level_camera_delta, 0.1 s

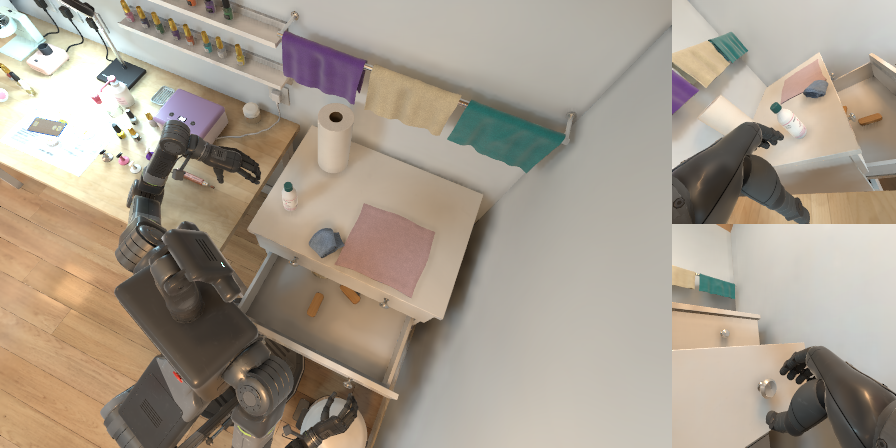R 86 1343 -44, 41 34 85, 75 -66 -9, 55, tips 15 11 125, 21 82 126, 4 82 125, -13 82 122, -28 85 110. L -256 965 575, 18 98 -1, -98 18 6, 96, tips 15 12 123, 21 -106 124, 4 -106 125, -13 -107 122, -28 -104 102. Base. Camera 1397, 4 91 41, 100 -5 0

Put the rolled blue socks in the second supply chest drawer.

R500495500500500500500t500500500i500500500m500500500r500500500l500500500 L499494500500500500500 B500500500
